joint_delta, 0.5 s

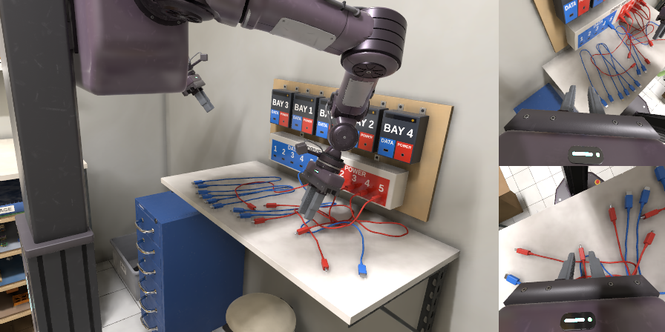R joints 75 29 -108 74 -72 13 -27, 430 -161 60, -35 11 -93, 32 95 0, 26. L joints 57 98 -75 115 -38 14 65, 450 358 240, 44 -43 -79, -70 -71 0, 23. Torso joints 860. Base. Camera -198 -737 453, 58 75 -31, 80 -59 5

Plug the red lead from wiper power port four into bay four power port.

R510476477486498503449500 L500500500500501500500500 B500500500
